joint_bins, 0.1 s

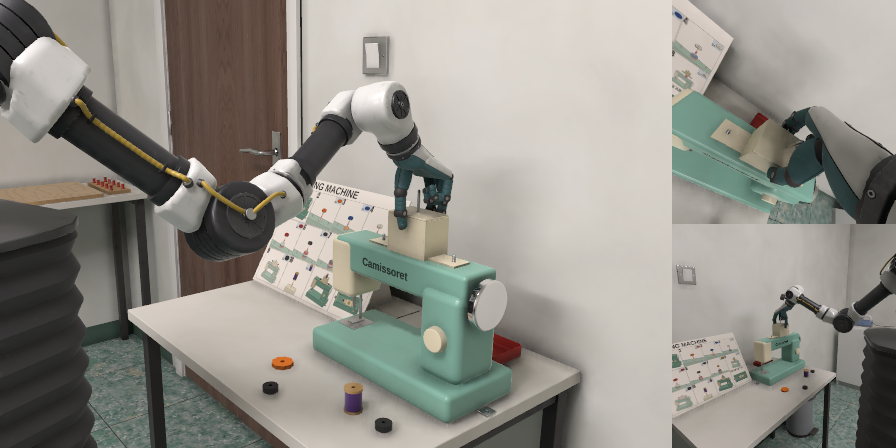R joints 37 27 83 15 -85 15, 580 -452 296, 0 0 -100, 93 -36 0, 57, tips 15 10 124, 23 82 125, 6 82 126, -10 40 66, -22 39 59. Torso joints 400. Base. Camera -429 -879 559, 84 49 -24, 51 -86 1

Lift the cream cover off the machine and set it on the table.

128 128 128 128 128 128 107 128 134 128 128 127 128 128 127 127 128 128 128 128 128 128 128 128 128 128
